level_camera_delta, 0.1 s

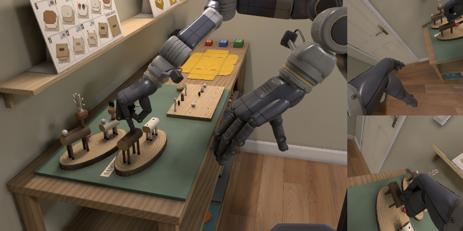R -132 447 813, -13 99 -10, -94 -15 -30, 0, tips 21 44 80, 18 42 122, 6 44 74, -10 40 66, -22 39 60. L 127 331 513, 0 100 0, 99 0 12, 96, tips 15 12 123, 21 -106 124, 4 -106 125, -13 -107 122, -28 -104 102. Base. Camera 565, -2 45 89, 100 3 0

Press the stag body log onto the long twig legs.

R506525502503500497500t500500500i498510503m500500500r500500500l500500500 L498500500500500500500 B500500500
